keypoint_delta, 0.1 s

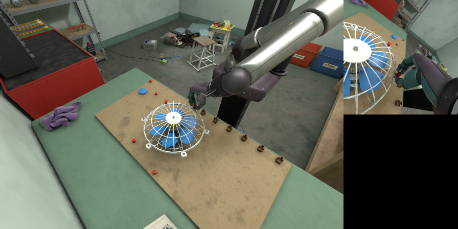R 88 480 466, -6 100 6, -57 -9 82, 15, tips 15 32 125, 23 62 126, 6 62 126, -10 40 65, -22 39 59. Base. Camera 626, -2 76 65, 100 3 0

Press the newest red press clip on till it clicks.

R500500499503501498498499505t500500500i500500500m500499500r500500500l500500500 B500500500
